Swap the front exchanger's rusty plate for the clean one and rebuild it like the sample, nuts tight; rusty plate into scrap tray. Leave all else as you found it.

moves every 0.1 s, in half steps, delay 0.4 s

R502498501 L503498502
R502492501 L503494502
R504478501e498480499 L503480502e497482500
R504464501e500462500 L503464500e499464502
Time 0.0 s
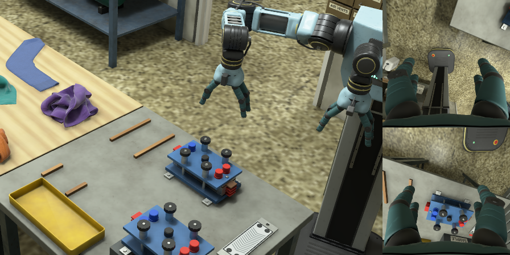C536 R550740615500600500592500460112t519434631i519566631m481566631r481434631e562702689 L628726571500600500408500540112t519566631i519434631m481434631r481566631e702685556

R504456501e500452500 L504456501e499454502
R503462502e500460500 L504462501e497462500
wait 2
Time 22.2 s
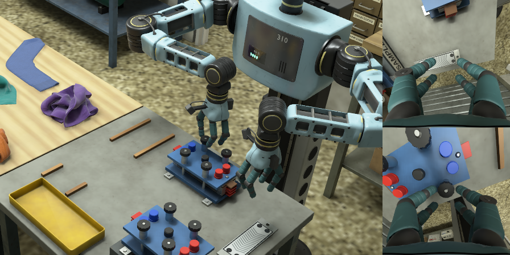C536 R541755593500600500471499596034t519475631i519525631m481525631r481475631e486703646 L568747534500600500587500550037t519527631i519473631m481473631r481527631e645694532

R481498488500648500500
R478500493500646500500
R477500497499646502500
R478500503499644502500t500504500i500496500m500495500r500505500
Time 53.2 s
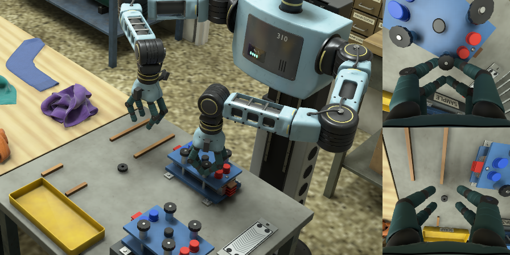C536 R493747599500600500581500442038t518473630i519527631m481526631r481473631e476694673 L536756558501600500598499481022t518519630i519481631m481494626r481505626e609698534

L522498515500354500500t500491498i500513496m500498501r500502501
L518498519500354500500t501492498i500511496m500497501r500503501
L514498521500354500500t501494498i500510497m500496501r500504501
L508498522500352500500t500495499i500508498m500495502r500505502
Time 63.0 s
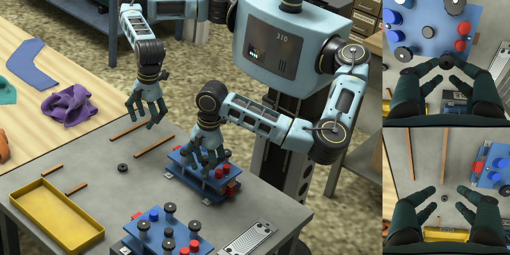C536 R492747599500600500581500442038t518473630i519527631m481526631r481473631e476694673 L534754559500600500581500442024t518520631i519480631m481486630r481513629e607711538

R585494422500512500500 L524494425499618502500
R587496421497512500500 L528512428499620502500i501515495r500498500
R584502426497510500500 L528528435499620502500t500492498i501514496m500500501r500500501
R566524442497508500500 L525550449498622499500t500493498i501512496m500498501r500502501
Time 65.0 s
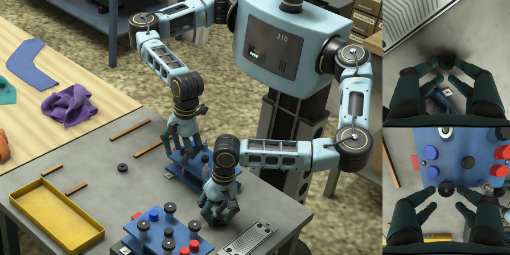C536 R519756573501600500573500432038t518473630i519527631m481526631r481473631e487699643 L545779537500600500404500471025t518521631i519479631m481488629r481511629e621713535

R503498502500498500500t501505500i500495500m500494500r500505500 Li500499500m500494501r500506501
R504500501499482502500t501511500i500489500m500489500r500511500 Li500501500
R506500499499468502500i500489500r500511500
R506500499499470502500t500503499i500494498m500493498r500506498 L502498501
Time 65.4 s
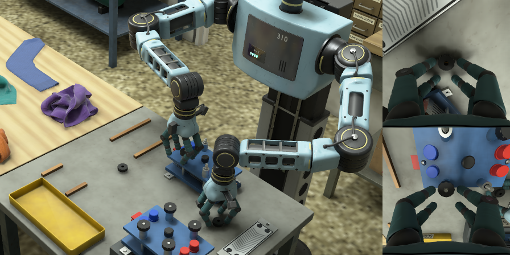C536 R519756573501600500573500432038t518473630i519527631m481526631r481473631e487699643 L545779537500600500404500471039t518528631i519473631m481479630r481521630e621713535

Rt500514494i500477490m500479490r500521490
Rt500527485i500460474m500463475r500536476
Rt500533479i500453464m500460466r500541467 Lr500501500
Rm500469473r500531474
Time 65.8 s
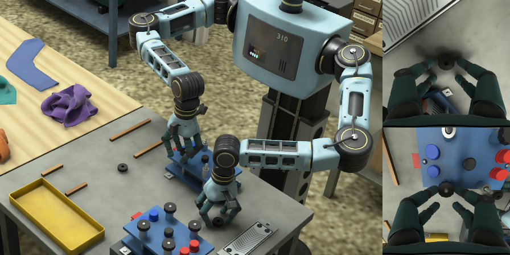C536 R519756573500600500579500438025t519480631i519521631m481519631r481481631e488699643 L545779537500600500404500471039t518528631i519472631m481473631r481526631e621713535

Rt499535479i500452462m500467472r500533473
Rt499534480
R503496502500496500500
R506496499500478500500r500533472
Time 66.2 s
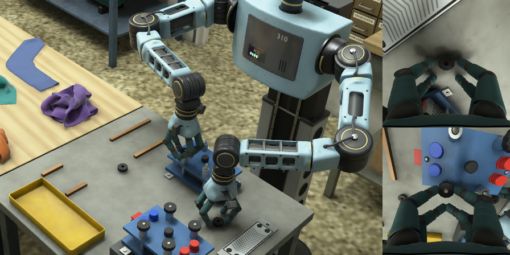C536 R520756572500600500583500444022t519481630i519519630m481504625r481494625e488699642 L545779537500600500404500471039t518528631i519472631m481473631r481526631e621713535

R508496499502456501500
R511496499502440501500
R512496497500436500500
R508496499500452500500
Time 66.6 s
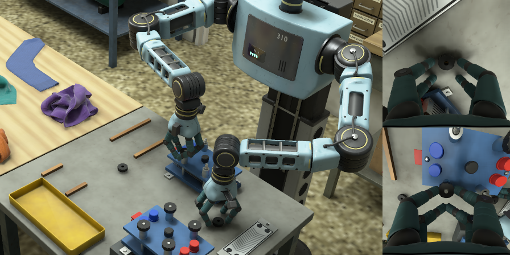C536 R520756573500600499584500446021t518482629i519519630m481504625r481495625e488699642 L545779537500600500404500471039t518528631i519472631m481473631r481527631e621713535

hold
R504498501
hold
hold
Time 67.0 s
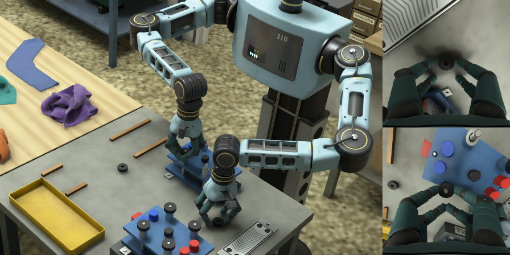C536 R521756572500600500597500476021t520482629i519519630m481504625r481495625e488699641 L545779537500600500404500471039t518528631i519472631m481473631r481527631e621713535

R507496501500474500500 L502480501
R512496501500446500500 L502460501
R518496504500408500500 L502436501
R521496506500380500500 L503426502500506500500
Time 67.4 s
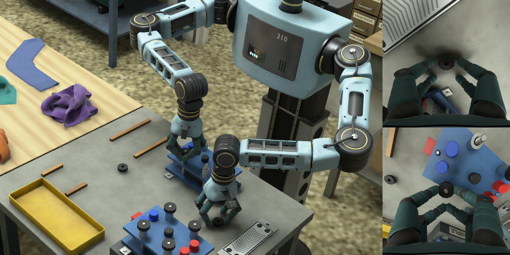C536 R521756572500600500598500482021t520482629i519519630m481504625r481495625e488699641 L545779537500600500404500471039t518528631i519472631m481473631r481527631e621713535

R523496510500362500500 L510430503500540500500
R522496515499356502500 L518440504500580500500
R520498520499354502500e498484499 L523450503500608500500
R515498522499354502500e495488506 L529454502500620500500
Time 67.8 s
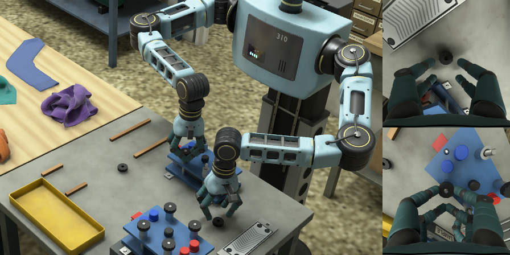C536 R523756572500600500599500517021t519482629i519519630m481504625r481495625e489698641 L545772537499600500404499471039t518528631i519472631m481473631r481527631e622711534

R511496524502356501500e494490508 L531456499498622499500
R506496525500356500500e493492509 L535458497498622499500
R500496526500356500500 L537462496501622498500
R496496525500354500500 L538462494501622498500
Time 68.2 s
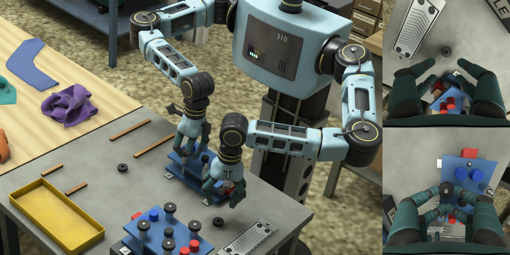C536 R526756574500600499551500586021t519482629i519519630m481504625r481495625e488697641 L548762537499600500402499518039t518528631i519472631m481473631r481527631e625706532

R491496524500354500500 L539466492500622500500
R488496521500356500500 L539470492500622500500
R484498518500356500500 L539474492500622500500e536480500
R482498514500356500500t500533481i500452461 L538478494500622500500
